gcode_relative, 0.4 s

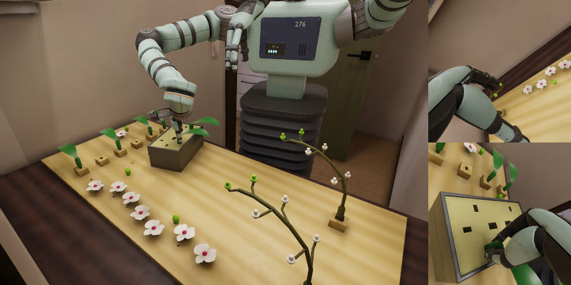R 397 -261 109, 0 5 -100, -77 -64 -4, 2, tips 14 30 104, 14 50 105, 6 38 52. L 466 -41 377, 0 0 -100, -100 0 0, 81, tips 13 10 103, 18 -89 104, 3 -89 105. Base. Camera 966 129 474, -79 -37 -49, -41 91 -3

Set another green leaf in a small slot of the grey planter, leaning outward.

T1 G91 G1 X0.1 Y0.2 Z2.0 A0.0 B0.0 C0.0 S6.7
T1 M100 (thumb) -1.7 -14.4 3.3
T1 M100 (index) -1.4 13.5 3.4
